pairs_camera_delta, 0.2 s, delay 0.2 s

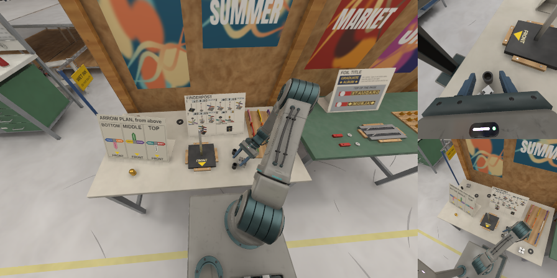R 177 131 850, -60 73 31, -54 -66 51, 54. Base. Camera 833, 0 -61 -80

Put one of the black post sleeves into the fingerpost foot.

position x=-5 y=+17 z=+14
